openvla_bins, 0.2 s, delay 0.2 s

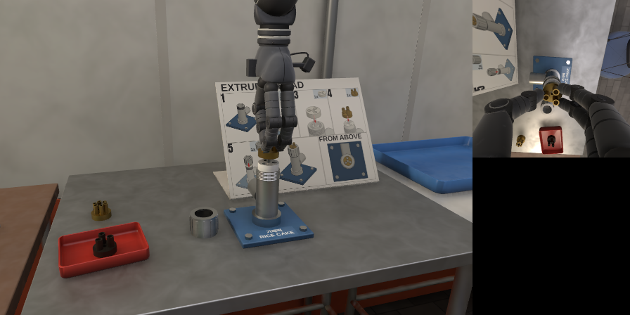R 65 -38 747, -1 95 33, 28 32 -91, 24, tips 0 -24 176, 15 21 178, -15 23 178. Camera 401, 1 -95 -33

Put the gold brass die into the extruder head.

128 132 130 128 128 128 15 128 128 128 128 128 128 128 126 128
